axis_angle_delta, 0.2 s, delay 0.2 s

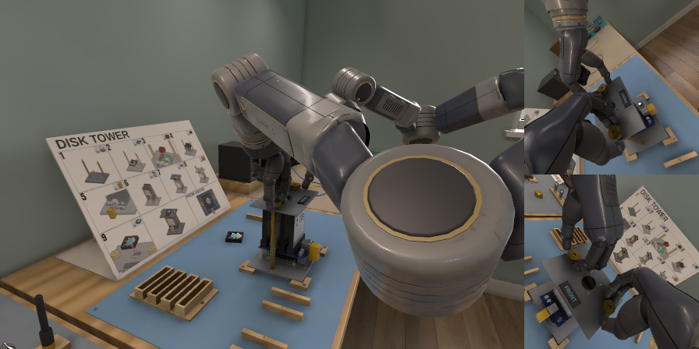R 543 -61 161, -1 -1 -100, 91 42 -1, 28, tips 15 25 125, 25 68 125, 6 67 125, -10 41 57, -22 41 51. L 544 54 160, 0 1 -100, -7 100 1, 28, tips 16 -25 124, 24 -68 125, 6 -68 125, -10 -41 60, -22 -40 54. Base. Camera 339 552 362, 41 -87 -27, -90 -43 2

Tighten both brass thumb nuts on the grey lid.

right position: 0.1 -0.1 0.0; rotation: 0.01 0.01 1.00 45.3; gripper: 2.9; thumb: 0.1 0.0 0.0; index: -0.1 0.1 0.0; middle: 0.0 0.1 0.0; ring: 0.0 -0.2 0.6; little: 0.1 -0.1 0.6
left position: -0.1 -0.1 -0.1; rotation: 0.00 0.00 1.00 48.0; gripper: 2.9; thumb: 0.0 0.0 0.0; index: 0.0 0.0 0.0; middle: 0.0 -0.1 0.0; ring: 0.0 0.0 0.5; little: 0.0 0.0 0.3
base: 0.0 0.0 0.0
